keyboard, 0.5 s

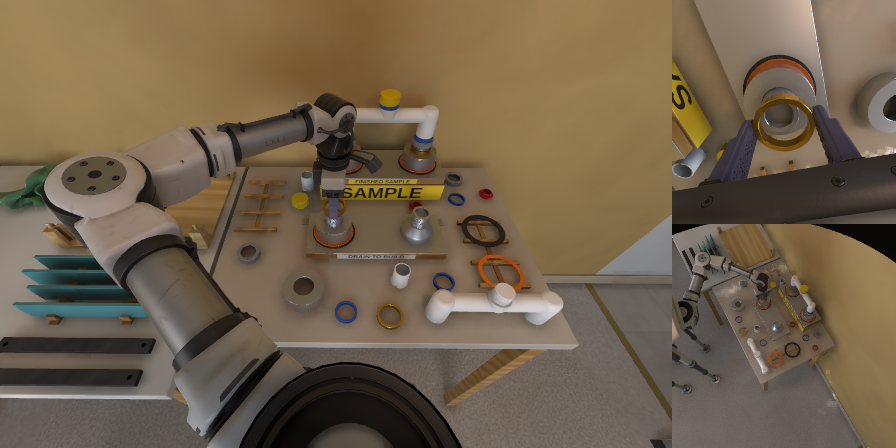R -3 485 490, 0 100 -1, -5 -1 -100, 57. Base. Camera 1420, 0 75 66, 100 0 0

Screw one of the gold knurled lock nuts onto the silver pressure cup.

> a3 f13 w5 q2 x4
